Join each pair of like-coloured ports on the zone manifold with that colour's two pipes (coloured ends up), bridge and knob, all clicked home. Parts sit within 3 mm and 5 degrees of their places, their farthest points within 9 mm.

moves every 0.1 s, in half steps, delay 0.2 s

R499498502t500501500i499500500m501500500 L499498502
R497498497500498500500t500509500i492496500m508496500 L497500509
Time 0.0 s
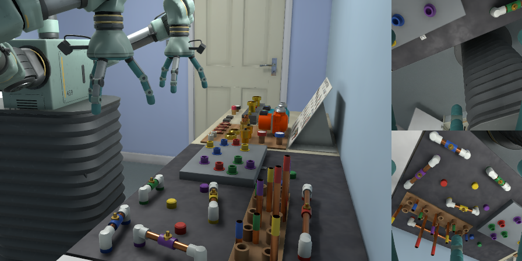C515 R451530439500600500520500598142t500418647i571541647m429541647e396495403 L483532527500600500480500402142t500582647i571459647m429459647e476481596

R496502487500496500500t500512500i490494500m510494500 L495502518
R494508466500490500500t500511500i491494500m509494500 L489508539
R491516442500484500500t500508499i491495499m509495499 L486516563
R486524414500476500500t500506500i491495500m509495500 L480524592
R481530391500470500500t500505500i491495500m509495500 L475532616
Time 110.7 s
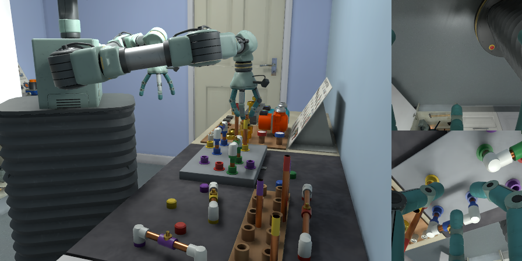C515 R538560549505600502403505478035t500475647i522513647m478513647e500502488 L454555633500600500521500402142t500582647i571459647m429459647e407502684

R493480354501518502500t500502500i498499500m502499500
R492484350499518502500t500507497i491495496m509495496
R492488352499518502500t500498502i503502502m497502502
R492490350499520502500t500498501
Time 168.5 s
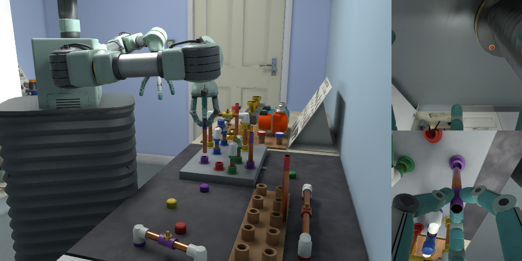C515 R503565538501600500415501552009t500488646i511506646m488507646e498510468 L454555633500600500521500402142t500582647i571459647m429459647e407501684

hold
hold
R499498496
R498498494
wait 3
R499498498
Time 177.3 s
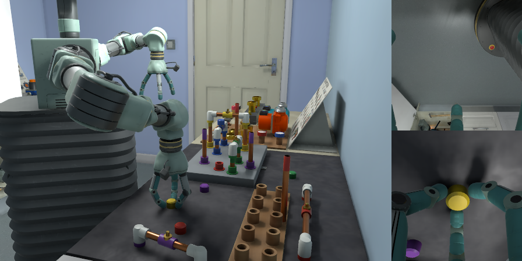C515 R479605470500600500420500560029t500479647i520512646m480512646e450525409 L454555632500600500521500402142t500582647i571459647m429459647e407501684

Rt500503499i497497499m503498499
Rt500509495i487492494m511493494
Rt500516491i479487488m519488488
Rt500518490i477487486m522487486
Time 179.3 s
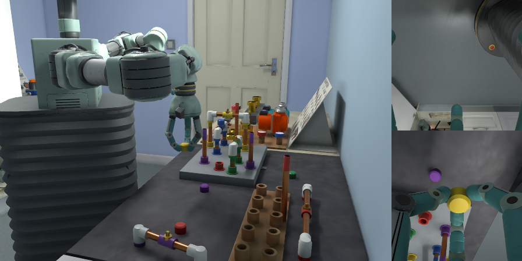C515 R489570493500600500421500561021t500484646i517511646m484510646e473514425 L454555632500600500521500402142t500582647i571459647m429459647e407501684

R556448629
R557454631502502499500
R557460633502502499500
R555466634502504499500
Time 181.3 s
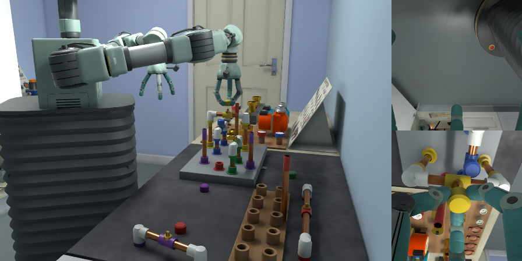C515 R527555578500600500425500566021t500484646i517511646m484510646e496501515 L454555633500600500521500402142t500582647i571459647m429459647e407501684

hold
hold
R496496495
hold
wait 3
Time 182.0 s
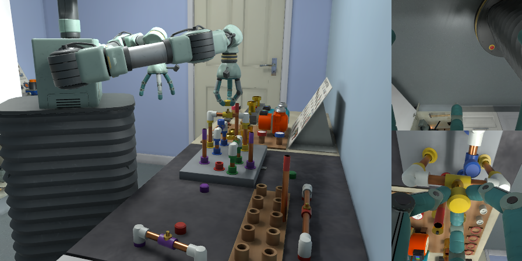C515 R527555578500600500425500566021t500484646i517511646m484510646e496501514 L454555633500600500521500402142t500582647i571459647m429459647e407501684

R498506494
R500514494501500502500
R500520494
R499518496
R499514496t500515492m521489487
R497512497
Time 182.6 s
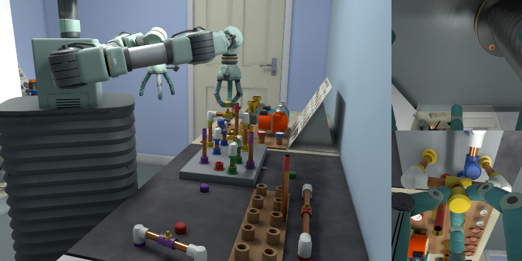C515 R527557578499600500425499566021t500484646i517511646m484510646e497503514 L454555633500600500521500402142t500582647i571459647m429459647e407501684

hold
hold
hold
hold
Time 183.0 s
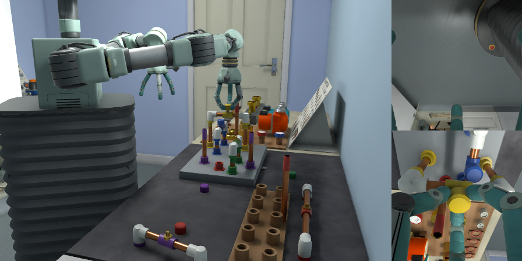C515 R527559578499600500425499566021t500484646i517510646m484510645e497504514 L454555633500600500521500402142t500582647i571459647m429459647e407501684

hold
R497508497t500524485i468482476m531483477
R497516497t500531479i461478466m537479467
R497526497i461478465m538479467
R499526496m538478466
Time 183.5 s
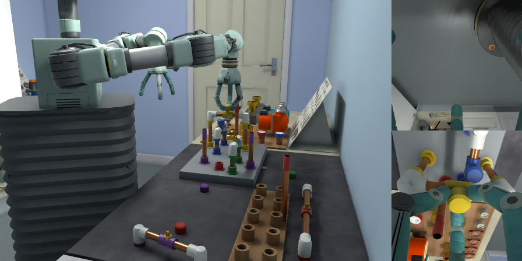C515 R527560578499600501425499566020t500484645i517510645m484510645e497504514 L454555633500600500521500402142t500582647i571459647m429459647e407501684

R497530497
R499536496
R499538498t500531479i463477468
R499534496
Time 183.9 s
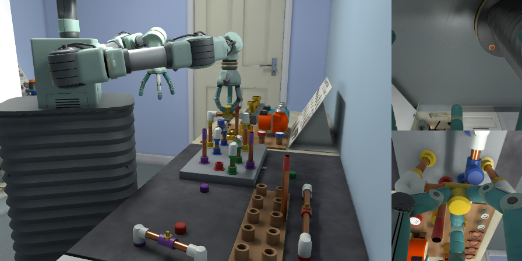C515 R527561578500600501425499566019t500485645i516511644m484510645e497506513 L454554632500600500521500402142t500582647i571459647m429459647e407501684

R497524497
R497512497
R497500497
R497492497
R497490497
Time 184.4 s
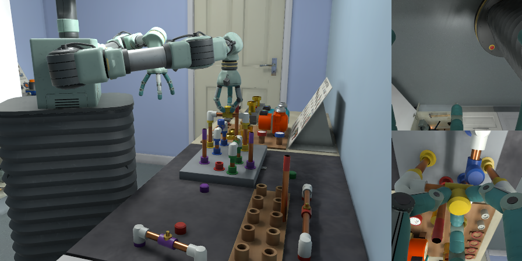C515 R527561578500600501425499566019t500485645i516511644m484510645e497506514 L454555633500600500521500402142t500582647i571459647m429459647e408501684

hold
hold
hold
R497494497t500517491i478487487m522487487
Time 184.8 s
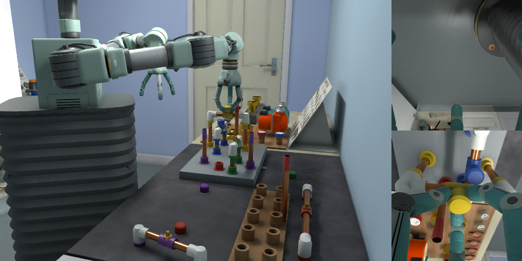C515 R527561578499600500425499566020t500485645i517511645m484510645e497505514 L454555633500600500521500402142t500582647i571459647m429459647e407501684

Rt500501500i499500500m501500500
Rt500499500i501501500m499501500
Rt500498500i502501500m498501500
R497484497t500497499i502501499m498501499
R497468497t500491500i506503500m495503500
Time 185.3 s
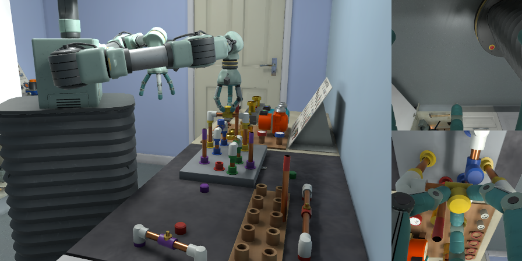C515 R527561578499600501425499566023t500483646i518512646m483510646e497505514 L454555633500600500521500402142t500582647i571459647m429459647e407501684

R497438497t500490500i507503500m493504500
R497414497t500492501i505501501m495503501
R498400499i502500501
R497402497
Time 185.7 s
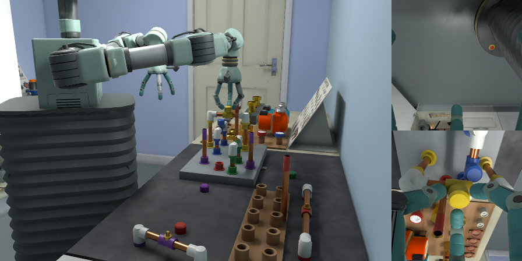C515 R527557578499600500425499566036t500475646i523514646m478513646e497503514 L454555633500600500521500402142t500582647i571459647m429459647e407501684

R497420497
R499442496
R497466497
hold
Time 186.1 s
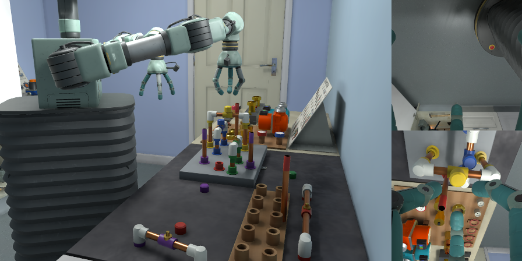C515 R527542578499600500425499566042t500472646i525515647m475515646e494493516 L454555633500600500521500402142t500582647i571459647m429459647e407501684

R497494497
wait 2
B500500501
B501502509
B503505525
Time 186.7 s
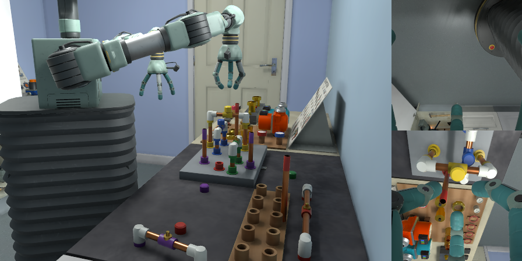C515 R527538578499600500425499566042t500471646i525514647m475515646e493490516 L454555633500600500521500402142t500582647i571459647m429459647e407501684

B506508544
B508511560
B510513569
B510514573
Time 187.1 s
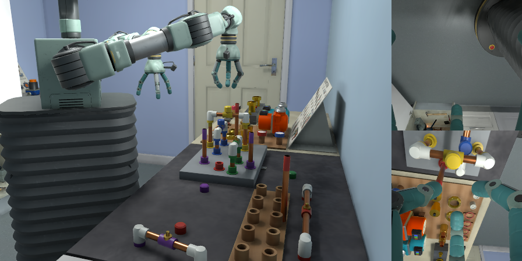C515 R525538587499600501421499561042t500471646i525514647m475515646e495490525 L449554637500600500526501404142t500582647i571459647m429459647e399501687

B509513570
B507511561
B506509547
B504505529
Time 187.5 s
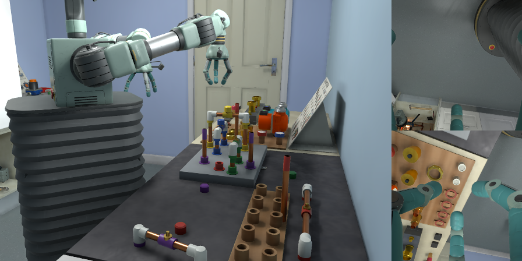C515 R516539620499600500411499545042t500471646i525514647m475515646e498490552 L432555655500600500545500410142t500582647i571459647m429459647e373501693

hold
hold
hold
hold
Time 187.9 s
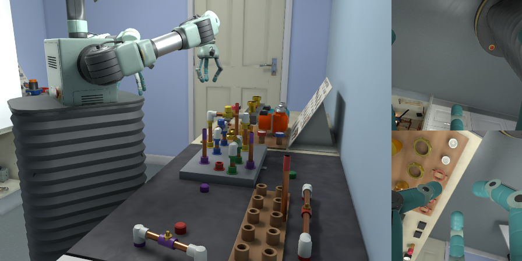C515 R509538634499600500407499536042t500471646i525514647m475515646e499490564 L422555661500600500553500415142t500582647i571459647m429459647e361501693

hold
R504494486500502500500
R517490468500504500500t500498500i501501500m499500500
R538486432500508500500
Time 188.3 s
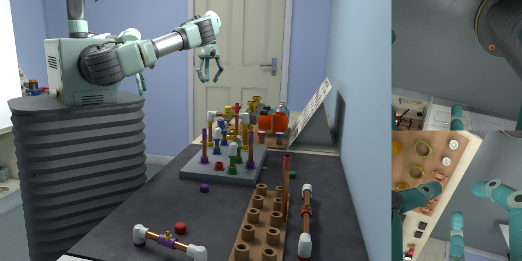C515 R510539633499600500407499537042t500471646i525514647m475515646e498490564 L423555660500600500552500415142t500582647i571459647m429459647e361501693

R552486405500510500500
R566488380500512500500
R571492370500514500500
R574496365500514500500
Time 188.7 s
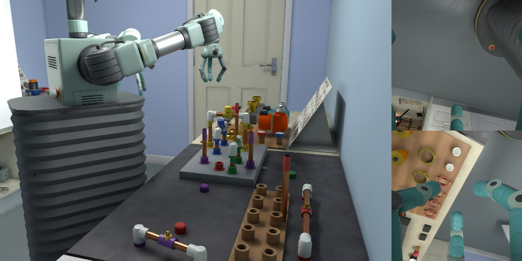C515 R514537626499600500408499540044t500470646i526515647m474515646e503489557 L423555660500600500553500415142t500582647i571459647m429459647e361501693

R574500365500514500500
R576506364500514500500
R576510364500514500500
R576516364500514500500
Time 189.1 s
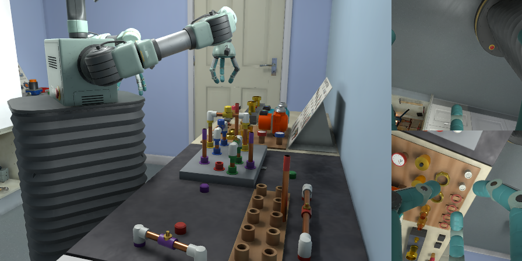C515 R526537606499600500411499546044t500470646i526515647m474515647e512489537 L423555660500600500552500415142t500582647i571459647m429459647e361501693

R574522365500514500500
R574528365498516501500
R572534367498516501500
R571540370498514501500
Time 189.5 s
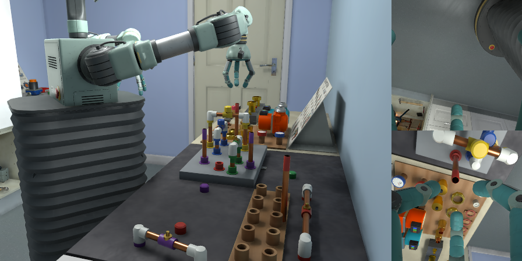C515 R538539586500600501415499553044t500470646i526515647m474515647e516491519 L423555660500600500552500415142t500582647i571459647m429459647e361501693

R572546372499514498500
R570552374499514498500
R568558375499514498500
R567566377500514500500
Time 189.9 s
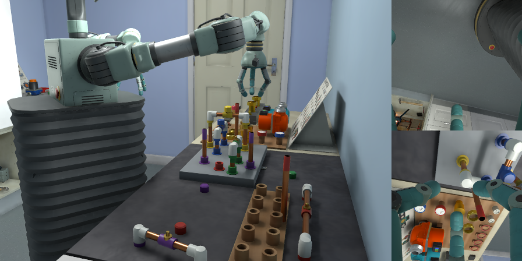C515 R549545566499600500420499560044t500470646i526515647m474515647e517495503 L423555660500600500553500415142t500582647i571459647m429459647e361501693

R564574382500512500500
R562582387499512498500
R557592393499512498500
R553600400499510498500
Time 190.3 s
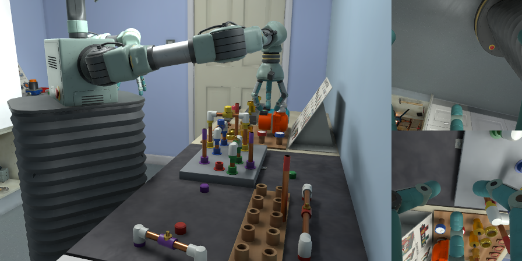C515 R560555547499600501424499565044t500470646i526515647m474515647e516501491 L423555660500600500552500415142t500582647i571459647m429459647e361501693

R550608410500510500500
R543618422500508500500
R536626435499508498500
R525622451
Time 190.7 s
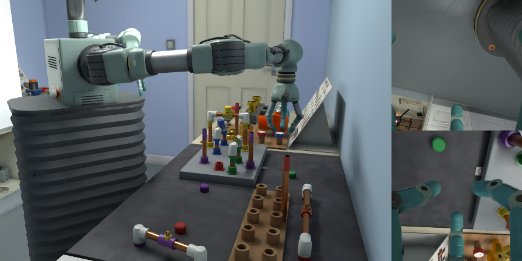C515 R569570531500600500428500569044t500470646i526515647m474515647e516509484 L423555660500600500552500415142t500582647i571459647m429459647e361501693

R515608468499504498500
R507582481
R501556491 L498498499
R499530496
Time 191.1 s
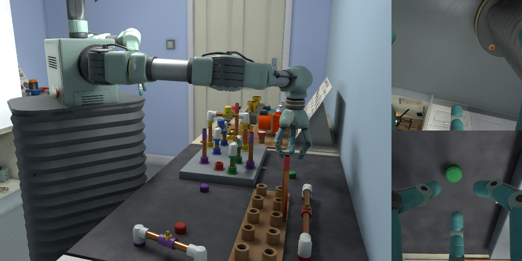C515 R574590522500600500431500572044t500470646i526515647m474515647e515520484 L423555660500600500552500415142t500582647i571459647m429459647e361501693

R498514499
hold
hold
hold
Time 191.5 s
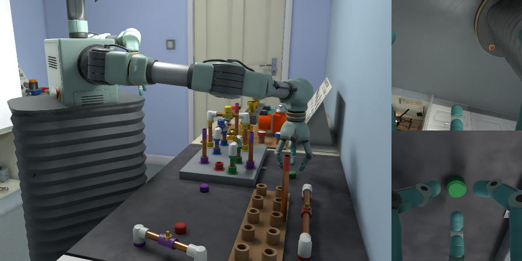C515 R575597521500600500431500572044t500470646i526515647m474515647e515524485 L423555660500600500553500415142t500582647i571459647m429459647e361501693

hold
hold
R496496501
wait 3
R498508501
R498522499t500503500i496497500m504498500
R498534499t500504500
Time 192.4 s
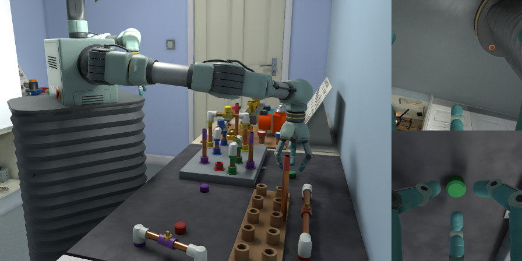C515 R575598521500600500431500572044t500470646i526515647m474515647e516524485 L423555660500600500552500415142t500582647i571459647m429459647e361501693

R498536499t500504500i496497500m504498500
R498528501t500504500i495497500m504498500
R498520501t500504500i495497500m504498500
R498510501t500504500i495497500m504498500
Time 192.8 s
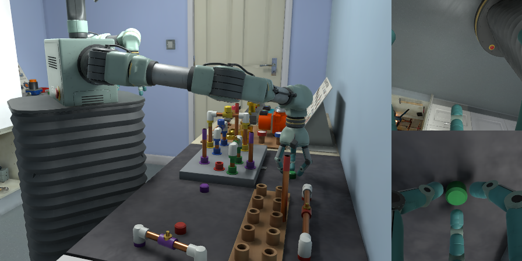C515 R575602521500600500431500572037t500473646i523513647m477513647e516526486 L423555660500600500552500415142t500582647i571459647m429459647e361501693

Rt500504500i495497500m504497500
Rt500504500i495497500m504497500
Rt500502500i499500500m504497500
Rt500503498i494497497m505497497
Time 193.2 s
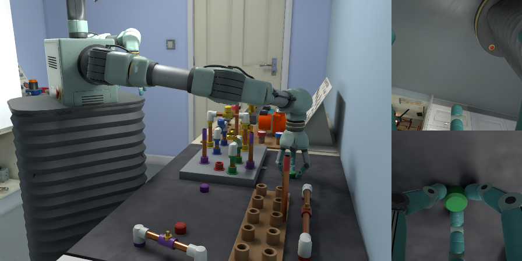C515 R575605521500600500431500572025t500478647i517510647m482510647e516528486 L423555660500600500552500415142t500582647i571459647m429459647e361501693

Rt500510495i486492492m514493492
Rt500516492i479488487m519489488
Rt500512495i484491491m515492492
hold
Rt500512495m515491492
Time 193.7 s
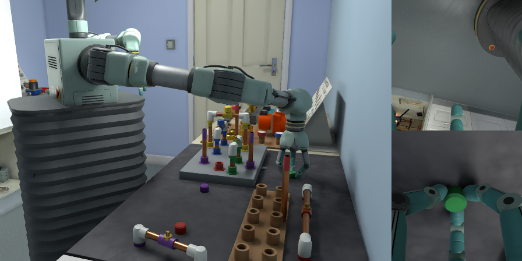C515 R575605521500600500431500572022t500479646i515509646m484510646e516528486 L423555660500600500552500415142t500582647i571459647m429459647e361501693

R498488499t500513494i485490491
R498474499i484490491m515490491
R494448500t500514494m516490491
R490416501500502500500i483490490m516489491
R482388501500504500500m517489490
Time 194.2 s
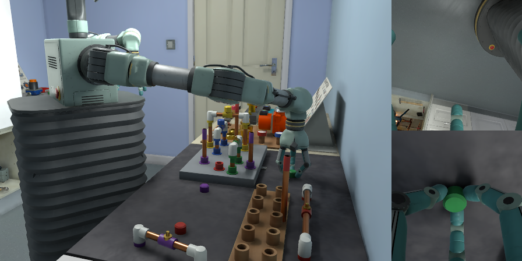C515 R575603521500600500431500572022t500479646i515508646m484510646e516527486 L423555660500600500552500415142t500582647i571459647m429459647e361501693

R471372502500508500500t500515494
R459366502500510500500t500515493i482489489
R445368504500514500500t500516493m518488489
R430374505500518500500
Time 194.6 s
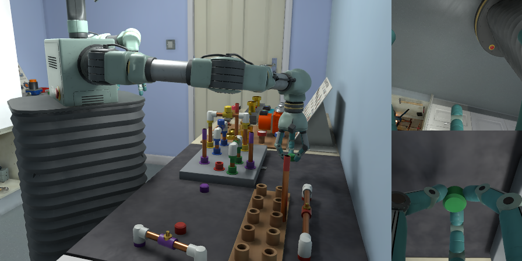C515 R573590521500600500432500574022t500479646i515508646m484510646e515520482 L423555660500600500552500415142t500582647i571459647m429459647e361501693

R414386507500522500500t500518491i480488487m520487487
R400404508501526502500
R384426510499530502500
R371452510499534502500i481488488
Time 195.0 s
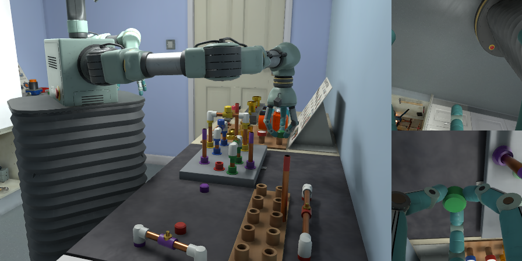C515 R562568522501600500440500580021t500479646i514508646m484509646e512511473 L423555660500600500552500415142t500582647i571459647m429459647e361501693

R364478512498536501500
R369502511500534500500
R384520510501530502500
R410530507501524502500
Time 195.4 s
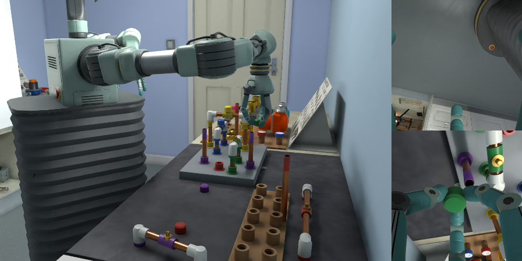C515 R543561524501600499455501589021t500479646i514508646m484510646e507508465 L423555660500600500552500415142t500582647i571459647m429459647e361501693

R441532505501516502500m519486488
R467526502
hold
hold
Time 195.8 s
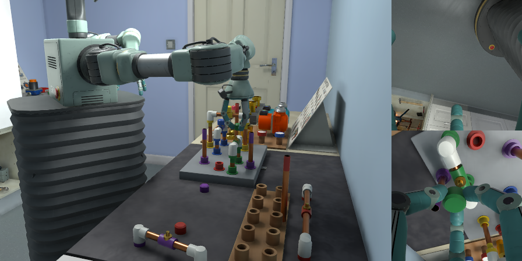C515 R529565525501600499467501594021t500479646i514508646m484509646e504511460 L423555660500600500552500415142t500582647i571459647m429459647e361501693

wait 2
R496506501
R492514502
R492518502
R494518502499500498500
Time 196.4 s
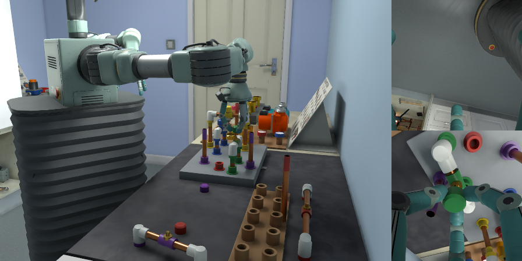C515 R528567525500600500468500595021t500479646i514508646m484509646e504512459 L423555660500600500552500415142t500582647i571459647m429459647e361501693

R498514501
R498512501i482487488m519485487
hold
R498504499
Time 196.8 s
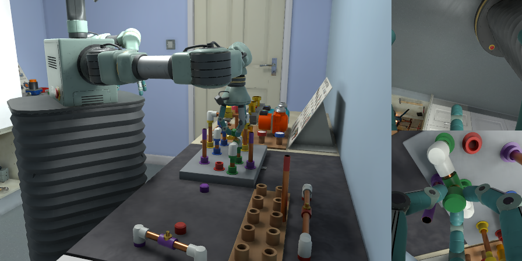C515 R528570526501600499468501595021t500479646i514508646m484509646e504513459 L423555660500600500552500415142t500582647i571459647m429459647e361501693

hold
R498500499
hold
hold
